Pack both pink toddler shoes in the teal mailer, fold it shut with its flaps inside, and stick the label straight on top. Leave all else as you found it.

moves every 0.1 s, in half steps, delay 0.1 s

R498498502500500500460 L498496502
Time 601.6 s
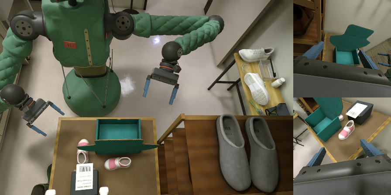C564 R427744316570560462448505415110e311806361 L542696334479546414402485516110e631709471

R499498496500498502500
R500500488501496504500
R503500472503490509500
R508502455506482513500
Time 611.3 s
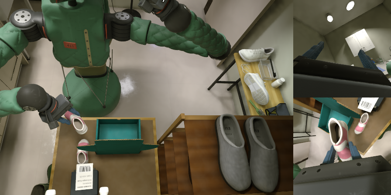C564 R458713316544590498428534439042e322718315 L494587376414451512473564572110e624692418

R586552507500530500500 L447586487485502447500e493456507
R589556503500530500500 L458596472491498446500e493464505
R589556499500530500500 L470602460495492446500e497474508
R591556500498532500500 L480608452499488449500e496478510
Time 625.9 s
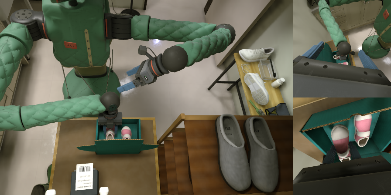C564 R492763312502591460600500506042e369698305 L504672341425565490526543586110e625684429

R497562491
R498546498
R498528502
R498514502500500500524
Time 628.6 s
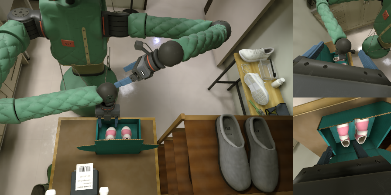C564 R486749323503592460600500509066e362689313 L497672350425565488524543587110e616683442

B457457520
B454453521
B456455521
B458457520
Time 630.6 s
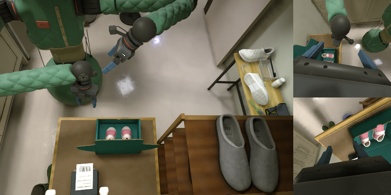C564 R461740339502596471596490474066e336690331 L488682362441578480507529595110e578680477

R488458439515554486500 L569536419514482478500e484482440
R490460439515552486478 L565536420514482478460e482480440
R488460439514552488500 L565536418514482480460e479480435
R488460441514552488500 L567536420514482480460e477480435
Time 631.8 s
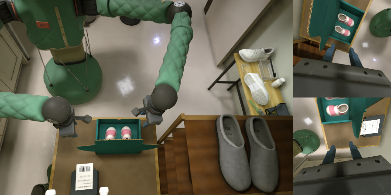C564 R457716300511599499513498401044e332689331 L531707310484599496480501598045e561668437

R548488447504518503500 L543538418505516485500e445516397
R557496455499508506500 L533532427502522488500e447520406
R548496468497502506500 L520524445500520490500
R529496483497500504500 L510512467499514494500
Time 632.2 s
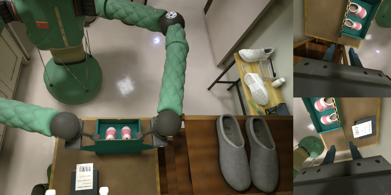C564 R468715290507600501504500400044e347687332 L539715294492600500492499600045e552670422

R511496494
R502496500 L496496497
hold
hold
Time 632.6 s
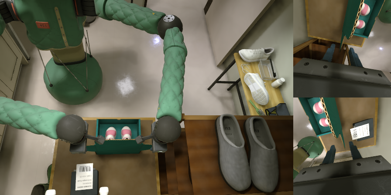C564 R469715289507600500504500400044e349687333 L539715292493600500495500600045e551670420

hold
L498496502
hold
L497494504
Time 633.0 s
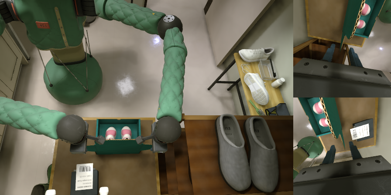C564 R470715289507600500504500400044e350687333 L539715292493600500495500600045e551670420

hold
L500494502
hold
L498496502
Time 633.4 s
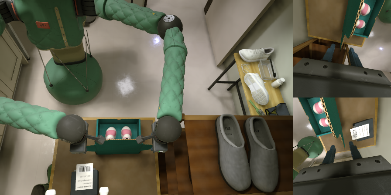C564 R470715289507600500504499400044e350687333 L540715292493600500495500600045e551670420

R498498502 L495498503
R496508501 L495506503
R495520503 L495520503
R493540503 L495540505
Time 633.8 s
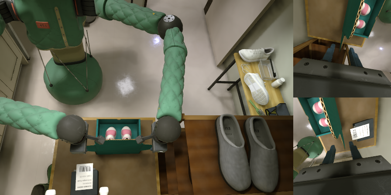C564 R469717289507600500504500400044e349688333 L539717293493600500495500600045e552671420

R493552503500498500500 L493552505
R496546501 L493546505
R495530503 L495530503
R495512503 L497510504
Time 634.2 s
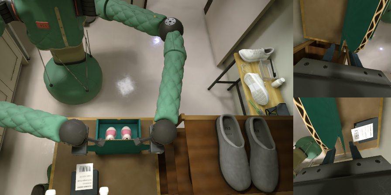C564 R469727289506600500505500400044e347693331 L539727293493600500495500600045e554675421

hold
L495496503
R498496502500500500460 L498498502500498500460
R500498502500500500460 L498498502500498500460
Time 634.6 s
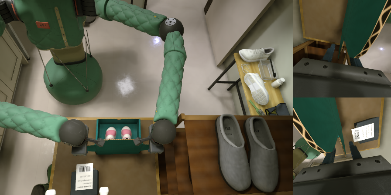C564 R469728289506600500505500400044e347693331 L538727293493600500495500600045e554676421

R500498502500500500460 L498496502500500500460
R498496502500500500478 L498496502500500500477
hold
hold
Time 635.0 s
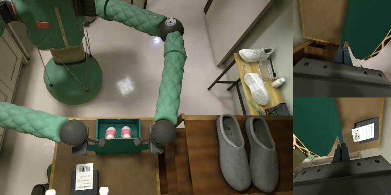C564 R469728289506600500505500400002e347693331 L538728293493600500494500600002e554676421

hold
hold
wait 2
R497496506500506498500 L497496506500494498500
R497496508500516498500 L497496508500486498500e490502486
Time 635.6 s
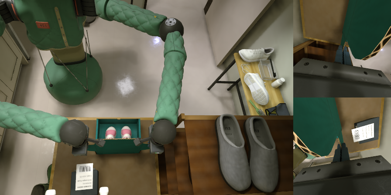C564 R469728289506600500504500400002e347693331 L538728293493600499493500600002e554676421

R498494512500530500500 L496496513500470500500e495502491
R499494516500542500500 L495496515500458500500e497500495
R501496518500550500500 L493494519500450498500
R501496518500552498500 L491494519502448498500
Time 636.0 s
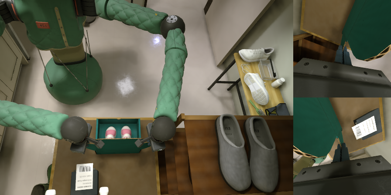C564 R469728292506600498477499403002e346692331 L538727296493600497467500594002e556673425

R503496517500554500500 L489496518502446500500
R505496517500554500500 L487496516502446500500
R507496517500556500500 L487496516502444500500
R507496516500554500500 L485496514502446500500e491490492
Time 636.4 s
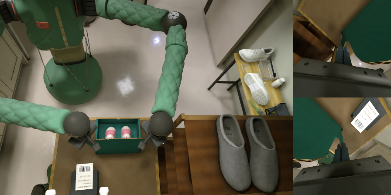C564 R470728295505600496441500419002e346690332 L536727299495600495433500574002e557671428

R510496514500554500500 L483496513500446498500
R512496514500554500500 L482494513502446498500
R512496512500554500500 L482496511502446500500
R514496511500554500500 L482496509502446500500
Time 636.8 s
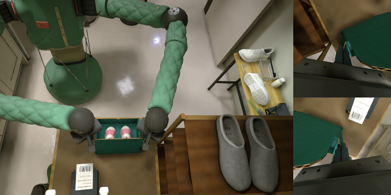C564 R473728298503600495415500447002e349689332 L533727301497600494410500543002e557668430

R515496509498554500500 L481496507500446500500
R513496508498552500500e535494506 L479496506500448500500e485490483
R513498508496552499500 L478498508498450500500e486490485
R512500512492546499500 L482498511494454501500e494494497
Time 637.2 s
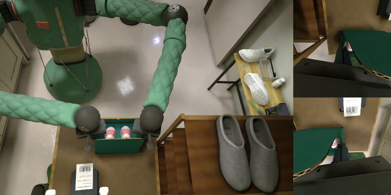C564 R476728299501600493401500484002e353686334 L530728302500600492400500506002e556664432

R508504524482532497500 L486504522484468501500
R504510535470518497500 L490510533471480501500
R499516542460508497500 L494518544462492499500
R496522546456502496500 L496522546458498499500
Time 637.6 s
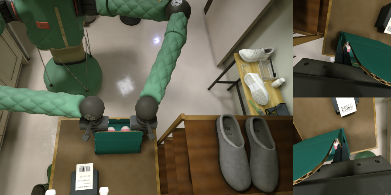C564 R478730305501596473400501500002e351681334 L528730308502596472401499490002e563665445

R496526544456500498500 L496528546458500499500
R495530540456500498500 L495532542458500499500e552574572
R496534536456500498500 L495536538460500499500e549582567
R497532532460500497500 L496534534464500500500e537570557
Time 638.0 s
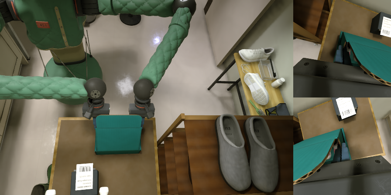C564 R477737313503582443400503499002e350676336 L527736316504582443401498490002e575677463

R496522524470500499500 L495526528472500499500e523548541
R495514515482500499500 L495518519482502499500e513532520
R497504508492502499500
R497500504498502500500
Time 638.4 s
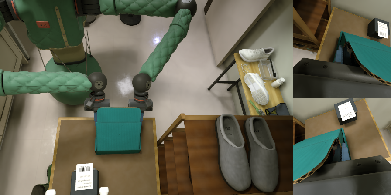C564 R477741317504572431400504499002e352675337 L527740320504572430401497490002e578684471

R498496500
hold
hold
hold
L498496502500500500500
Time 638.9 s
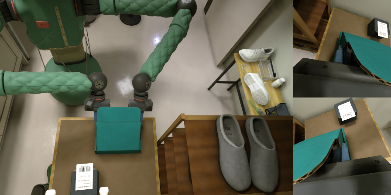C564 R477741317503572431400504499002e353675337 L527741320504572430401496490002e579684471

hold
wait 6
L498496502500500500522
L497498504
L497500504502502500500
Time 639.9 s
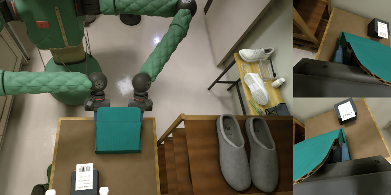C564 R477741317503573431400504499002e353675337 L527740320504572430401496490021e579684471

R498496502
L497494504
L496486511
L496472526
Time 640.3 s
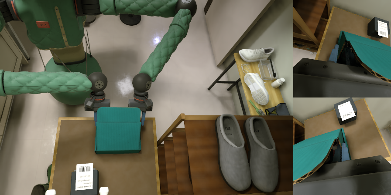C564 R477741317503573431400503499002e353675337 L527740320504572431400496491024e579684472

L493452550504504499500
L493434566509510497500e505494543
L496424570517522495500e501486541
L495422562526534492500
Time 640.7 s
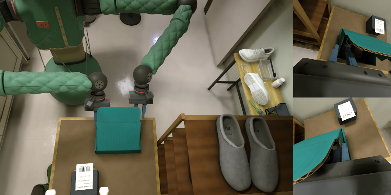C564 R477741317503573431400503499002e353675337 L526731331501575434400498495024e580683482

L493424541528542491500
L488426522526548488500
L486428508524552488500
L484434497522552490540e481458448
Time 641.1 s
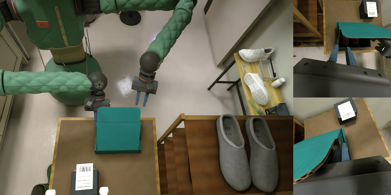C564 R477741317503573432400504499002e352675337 L525716338490586451404503526024e578678481

L478444484518552489540
L475456471515552486540
L471470456513554484540
L468480448511554486540
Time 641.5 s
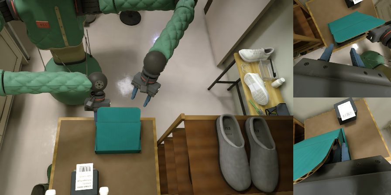C564 R477741317503573432400503499002e353675337 L521705334482593468421506561064e573669467

L467484446511554486540e460472402
L467486446509554485500e456474401
L463490443505554485500e454482401
L459500442505554485500e454492403
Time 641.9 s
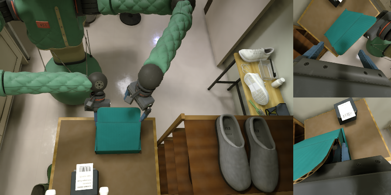C564 R477741317503573432400503499002e353675337 L515703322482597482452507587110e565663449

L453508441502554486500e452498402
R498496502498500500522 L453522445500548488500e457506411
L457538458499536492500e468516427
R497494504 L460550473499524494500e477522443
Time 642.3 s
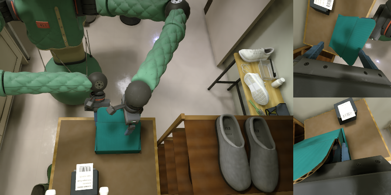C564 R477741317503573431400503499008e353674337 L506706310486598490487508599110e556663433

R493484515 L470546487e488524461
R485470530500500500500 L480532497e494520475
R465456541504498501500 L489516502e497514483
R442456541508496499500
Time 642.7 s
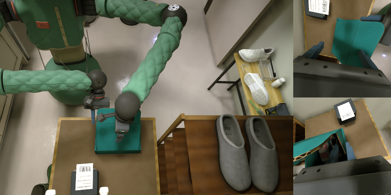C564 R475737321503573431400503499024e350671337 L501715307487599491494508599110e555665429

R415470524514496500500 L496498501500500500500
R403488499520494499500 L496498501
R416498467529494495500 L497504508
R445502440534494490500e413552485 L497512518498500500500
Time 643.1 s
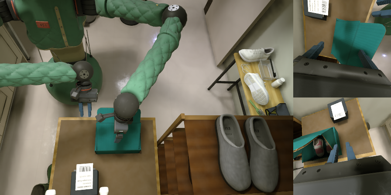C564 R458732323506580440400504495024e329673336 L500716307487599491495508600110e556665430

R474504416539496486500e438560485 L498526532
R496508404541496485476e462568483 L500540547496500499500
R516514407540494483500 L497550550496500499500
R536520419534494481500 L497556550494500499500
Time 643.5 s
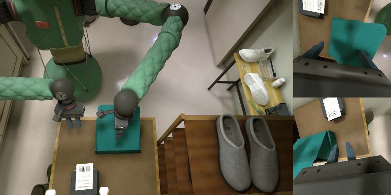C564 R455734306517592465401516494007e319685333 L500723314487599489495510599110e561669437

R562530438527494484500 L494560546494500501500
R585538454523494486500 L495564542494500501500e521532520
R598544464519494485500 L496566536e516528513
R591546469517496487500 L495566530496500499500e513532504
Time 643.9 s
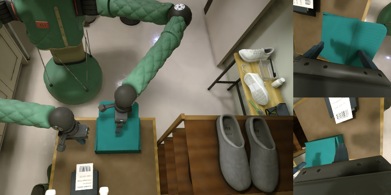C564 R469741293528595485404527494000e332697330 L500736323487598485494514599110e567674443

R578552483512498490500 L494566523e512532500
R561554498507498493500 L495560517496500499500
R537548506 L498542512
R521540510 L497524508498500500500
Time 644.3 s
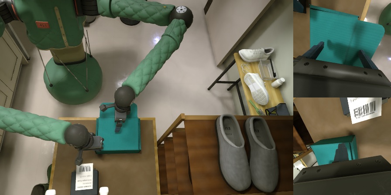C564 R484753289534594494406534495000e344706329 L499750327487598483494517598110e569679445

R509526508 L497510504
R501514504
R498506502 L498498502
hold
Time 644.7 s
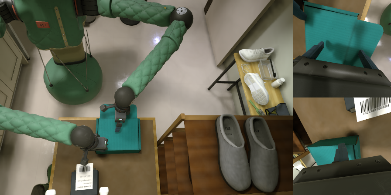C564 R486757290534594494406534495000e345708329 L499752327487598482494517598110e570680446

R500504502
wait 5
L498498500
hold
hold
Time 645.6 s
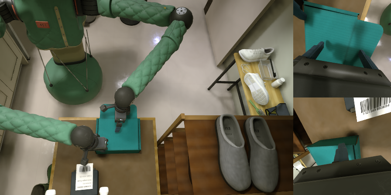C564 R486758290534594494406534495000e345708329 L499753327487598483494517598110e570680445

L500498502498502500500
L502510511492502499500
L504524523484502499500
L503534531478500498500
L500536535476500498500e521528540
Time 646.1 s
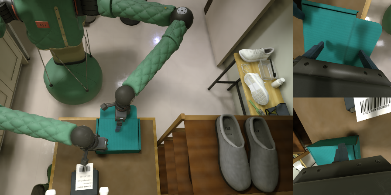C564 R486757290534594494406534495000e345708329 L500756330487596475496524597109e573684452

L495532538478500498500e521528542
L495526542480500499500e519528542
L495512538486500500500e516520537
L495500530492500501500
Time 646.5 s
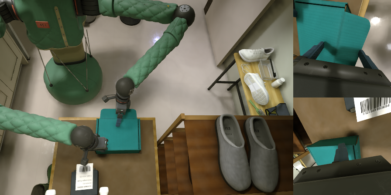C564 R486758290534594494406534495000e345709329 L500762338489592462496538592110e577688462

L496486513
L496478497
L499480484498500500500
L500486478496500499500
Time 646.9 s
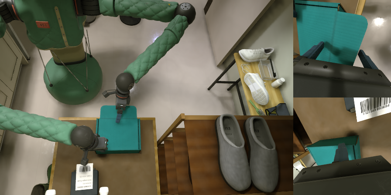C564 R486758290534594494406534495000e345709329 L500759339488591459496541591110e578688463

L501484472496500499500
L500478465494500499500
L499470459492500501500
L497468457490500500500
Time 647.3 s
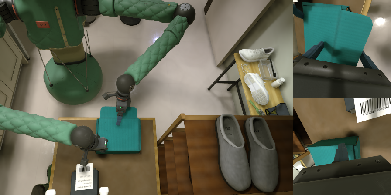C564 R486757290534594493406534495000e345708329 L500757334489590457496543590110e576687460

L498468451e486486463
L499472447500498500500
L499484445510498502500
L499494449516500501500
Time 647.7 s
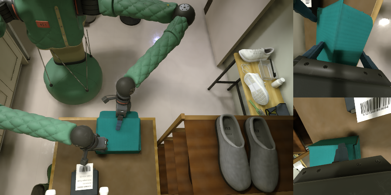C564 R486756290535594493406534495000e345708329 L501751324489589456496544590110e573683453

L499500457520500501500
L499504469526500502500
L499508484530500501500e469492436
L497508495530500501500e468492440
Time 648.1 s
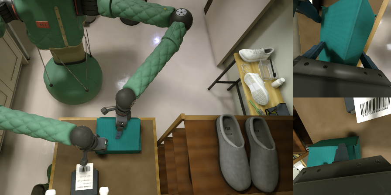C564 R486757289535593493406535495000e345708329 L501752316488595471496529596110e568680441

L498516502530500501500
L497522508530500503500
L497518520530500503500
L497510532524500502500
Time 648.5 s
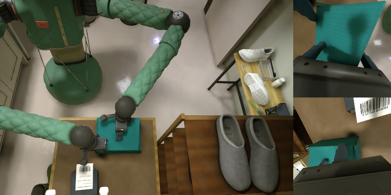C564 R486757290535594493406534495000e345708329 L501754317487598488495511599110e564680435

L495508550518500501500
L495504564510500500500
L494504568506500499500e516504527
L494508568e515504529
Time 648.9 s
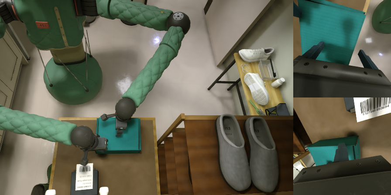C564 R486757290534594494406534495000e345708329 L500756327487599498495501600110e567680440

L494510558
L496510544
L496504524
hold
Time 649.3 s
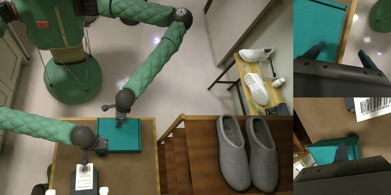C564 R486757290534594494406534495000e345708329 L500758338487599499495500600110e570681446

hold
hold
hold
R497490504 L500486502
R493476503 L502470498
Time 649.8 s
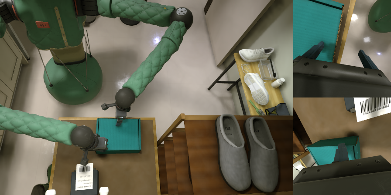C564 R486757290534594494406534495000e345708329 L500758338487599499495500600110e570681446

R483454503493496505500 L508448487499500504500
R471438501488490510500 L517436474499500506500e493488491
R465434500479480519500 L532434457496500510500
R462444497473474526500 L545440441496500511460
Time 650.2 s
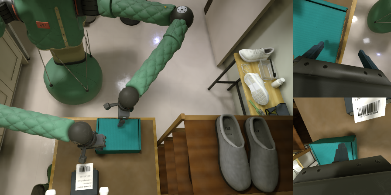C564 R481747290528595488405526485000e343700330 L504746333482598498495501600110e570678447

R462450495468470531500 L555446430496500513460
R463452494466470531500 L555448426496500513460e484506461
R461450493466470531500 L551450430496500513460e481504456
R461448493466470531500 L543452438496502511460e480504454
